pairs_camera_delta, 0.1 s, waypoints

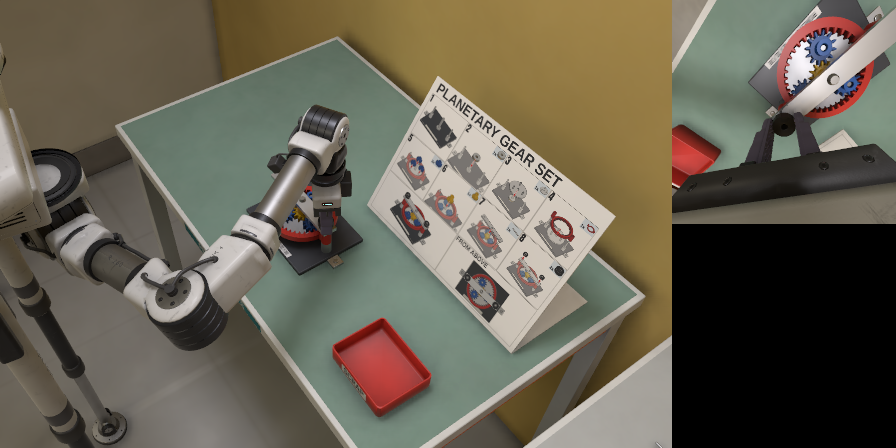R -19 -6 1299, 0 65 76, -7 -76 65, 29. Base. Camera 1932, 0 -65 -76

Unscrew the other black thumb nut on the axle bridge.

position x=+2 y=+0 z=-3 rotation rx=+0.1 ry=-18.6 rz=-21.5 grip=+9 | base forward=+0 left=+0 turn_left=+0.0
